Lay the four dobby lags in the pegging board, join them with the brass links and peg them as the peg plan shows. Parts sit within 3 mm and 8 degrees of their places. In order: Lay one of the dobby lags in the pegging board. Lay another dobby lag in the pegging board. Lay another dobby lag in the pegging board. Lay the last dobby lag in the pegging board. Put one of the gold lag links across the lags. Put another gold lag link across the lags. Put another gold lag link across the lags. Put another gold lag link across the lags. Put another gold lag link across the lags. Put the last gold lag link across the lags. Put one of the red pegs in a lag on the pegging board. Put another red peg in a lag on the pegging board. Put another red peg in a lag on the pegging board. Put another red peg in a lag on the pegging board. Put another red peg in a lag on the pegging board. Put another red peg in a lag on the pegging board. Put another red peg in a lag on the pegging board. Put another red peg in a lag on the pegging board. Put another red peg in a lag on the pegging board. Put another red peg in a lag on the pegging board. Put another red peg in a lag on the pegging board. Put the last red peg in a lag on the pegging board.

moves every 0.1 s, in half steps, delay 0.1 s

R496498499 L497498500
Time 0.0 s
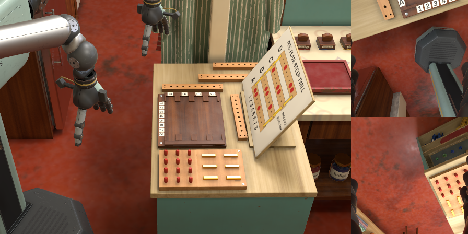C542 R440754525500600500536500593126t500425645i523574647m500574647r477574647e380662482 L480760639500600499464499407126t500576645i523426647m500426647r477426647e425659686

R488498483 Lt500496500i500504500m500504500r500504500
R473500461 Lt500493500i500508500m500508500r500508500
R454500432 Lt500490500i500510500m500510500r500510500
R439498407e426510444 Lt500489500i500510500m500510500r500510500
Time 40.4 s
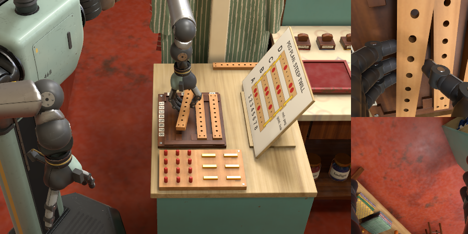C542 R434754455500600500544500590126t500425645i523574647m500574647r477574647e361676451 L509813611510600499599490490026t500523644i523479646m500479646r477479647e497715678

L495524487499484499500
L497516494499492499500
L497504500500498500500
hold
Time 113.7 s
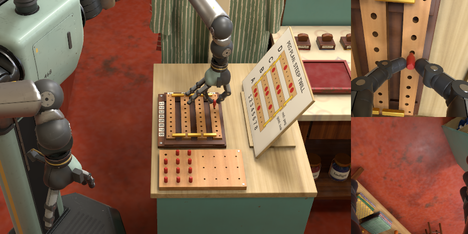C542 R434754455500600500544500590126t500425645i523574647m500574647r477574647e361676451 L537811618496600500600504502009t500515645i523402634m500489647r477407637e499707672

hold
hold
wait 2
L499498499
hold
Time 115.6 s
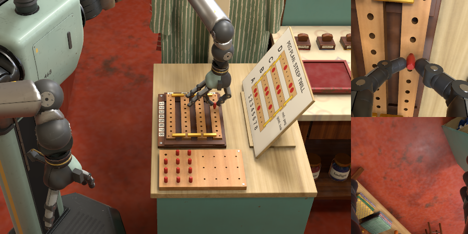C542 R434754455500600500544500590126t500425645i523574647m500574647r477574647e361676451 L537813617495600501600505502009t500515645i523402634m500489647r477407637e501708670

L499500501
L499504501
L497508500501500499500t500498499m500502499
L497510500t500500499m500501500
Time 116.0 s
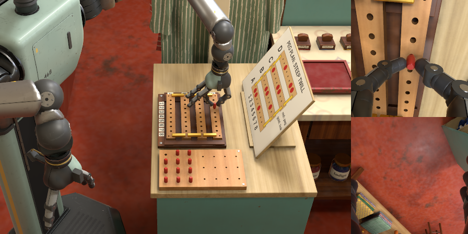C542 R434754455500600500544500590126t500425645i523574647m500574647r477574647e361676451 L537814617496600502600504502009t500515645i523402634m500489647r477407637e501708670

L496506502500500497500t500501500m500499500
L497502503
Lt500501501m500499500
Lt500502500m500498500
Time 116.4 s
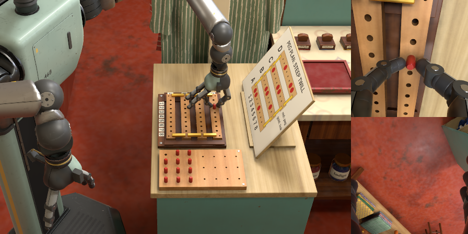C542 R434754455500600500544500590126t500425645i523574647m500574647r477574647e361676451 L537815618497600502600503502011t500517645i523402634m500488647r477407637e501709670

Lt500506500m500495500
Li500498498m500493500r500495496
L496488496t500503500i500496497r500493495
L491468489i500496496m500497500r500492494
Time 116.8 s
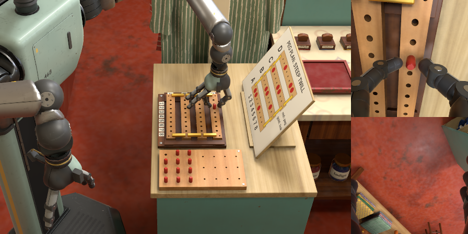C542 R434754455500600500544500590126t500425645i523574647m500574647r477574647e361676451 L536814617497600502600503502022t500521645i523402633m500482647r477403634e501708670

L476464467
L453478434i500497497r500497498
L438494411e521492448
L432500403e524492437
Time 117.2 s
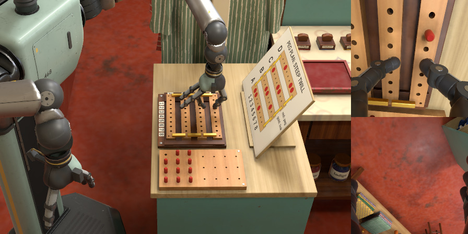C542 R434754455500600500544500590126t500425645i523574647m500574647r477574647e361676451 L528810604497600501600503502023t500521645i523398630m500481647r477398630e503706664

L432500403r500499499e523496429
L431498402499500501500e522500422
L432498406e517500420
L432498406497500500500
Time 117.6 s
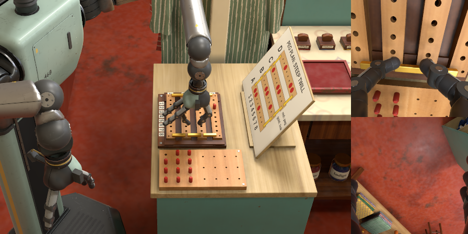C542 R434754455500600500544500590126t500425645i523574647m500574647r477574647e361676451 L513810582497600501600503502023t500521645i523398629m500481647r477399631e508705647

L433500404
L433500402
L438500411
L444502422
